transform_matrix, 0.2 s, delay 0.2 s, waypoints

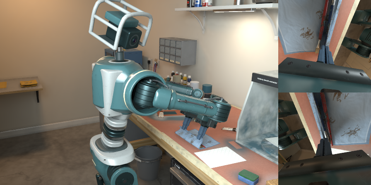R 438 -83 48, -40 1 -92, 92 -1 -40, 2. L 440 60 46, -41 0 -91, -91 1 41, 2. Base. Camera -397 -1104 668, 41 87 -28, 90 -43 -1
right matrix: 0.013 0.915 -0.403 0.438 1.000 -0.009 0.011 -0.083 0.007 -0.403 -0.915 0.048; gripper: 0.002
left matrix: -0.005 -0.912 -0.411 0.440 -1.000 0.007 -0.004 0.060 0.007 0.411 -0.912 0.046; gripper: 0.002
base: 0.000 0.000 0.000

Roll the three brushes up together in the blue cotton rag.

right matrix: 0.012 0.911 -0.413 0.460 1.000 -0.011 0.003 -0.084 -0.001 -0.413 -0.911 0.031; gripper: 0.015
left matrix: -0.004 -0.898 -0.440 0.464 -1.000 0.004 0.001 0.061 0.001 0.440 -0.898 0.029; gripper: 0.015
base: 0.000 0.000 0.001
